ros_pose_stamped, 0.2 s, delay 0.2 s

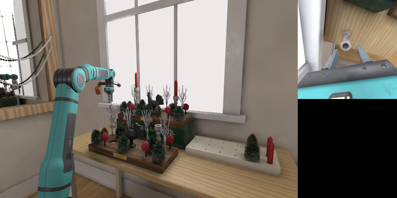R 709 387 236, 0 0 -100, -79 -61 0, 56. Camera -162 -694 445, 78 60 -15, 61 -79 -2
pose: {position: {x: 0.7089, y: 0.3872, z: 0.2355}, orientation: {x: 0.897, y: -0.442, z: -0.001, w: 0.002}}
gripper: {position: 0.0562}

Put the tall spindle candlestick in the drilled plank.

pose: {position: {x: 0.7135, y: 0.3863, z: 0.2239}, orientation: {x: 0.897, y: -0.442, z: 0.001, w: 0.002}}
